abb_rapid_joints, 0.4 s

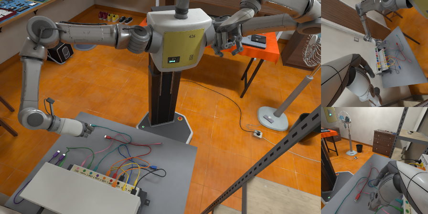R joints 75 105 -121 85 -21 73 85, 360 -550 202, -39 19 -90, 49 87 -3, 9, tips 17 33 122, 19 69 124, 7 47 80, -11 43 71. L joints 101 62 -42 135 106 -72 -2, 440 31 569, 51 1 -86, 12 99 8, 17, tips 16 -28 123, 17 -74 124, 7 -47 80, -11 -44 71. Torso joints 770. Base. Camera 903 -376 923, -61 22 -76, 29 96 4
T_ROB_R: MoveAbsJ [75.0,105.3,-121.4,84.9,-21.3,72.8,85.3], vmax, fine, tool0;
T_ROB_R: g_MoveTo 8.6;
T_ROB_R: Set_thumb [16.8,33.1,122.1];
T_ROB_R: Set_index [18.6,68.5,123.6];
T_ROB_R: Set_middle [6.6,47.1,80.1];
T_ROB_R: Set_ring [-10.8,43.4,71.3];
T_ROB_L: MoveAbsJ [101.4,62.4,-41.7,134.5,105.8,-72.4,-1.6], vmax, fine, tool0;
T_ROB_L: g_MoveTo 16.5;
T_ROB_L: Set_thumb [15.9,-27.7,122.7];
T_ROB_L: Set_index [17.4,-73.7,123.8];
T_ROB_L: Set_middle [7.0,-47.1,79.8];
T_ROB_L: Set_ring [-10.6,-43.7,71.3];
Set_torso [770.4];
Set_base [0.0,0.0,0.0];

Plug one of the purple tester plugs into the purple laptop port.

T_ROB_R: MoveAbsJ [75.0,105.2,-121.5,84.8,-21.1,72.9,85.3], vmax, fine, tool0;
T_ROB_R: g_MoveTo 8.5;
T_ROB_R: Set_thumb [17.0,32.8,122.2];
T_ROB_R: Set_index [18.6,68.8,123.4];
T_ROB_R: Set_ring [-10.8,43.5,70.8];
T_ROB_L: MoveAbsJ [101.4,62.3,-41.8,134.4,105.7,-72.4,-1.7], vmax, fine, tool0;
T_ROB_L: g_MoveTo 16.8;
T_ROB_L: Set_thumb [15.8,-27.0,122.2];
T_ROB_L: Set_index [17.4,-73.7,123.5];
T_ROB_L: Set_middle [6.9,-47.1,80.0];
T_ROB_L: Set_ring [-10.6,-43.7,71.4];
Set_base [-66.2,-87.6,6.1];
